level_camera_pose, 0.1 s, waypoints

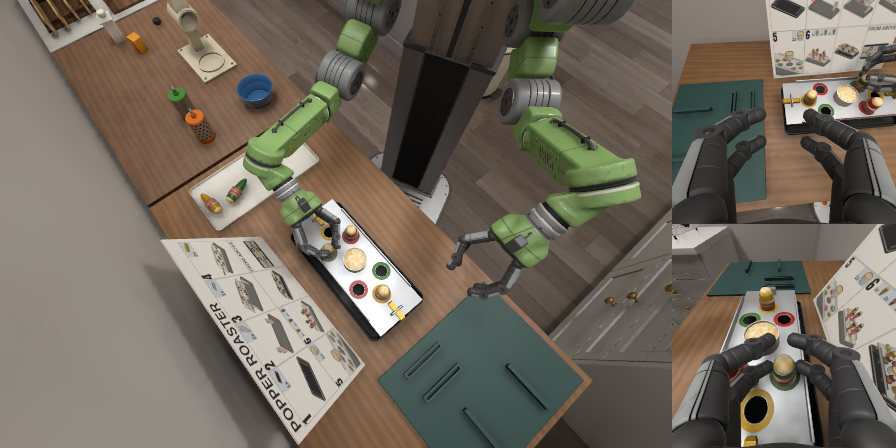R -40 710 226, 54 50 -68, -78 0 -63, 12, tips 18 -16 144, 18 12 144, -18 20 146, -18 -21 146. L 230 604 136, -60 71 -38, -53 0 85, 41, tips 18 29 146, 18 -28 146, -18 -29 146, -18 29 147. Base. Camera 1674, -3 93 37, 100 3 0
R490678307554550432422500437012t500500500i500500500m500500500r500500500 L557651284440571462447500585041t500500500i500500500m500500500r500500500 B500500500

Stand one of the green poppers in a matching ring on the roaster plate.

R490678307554550432422500438040t500488503i500516503m500509501r500492501
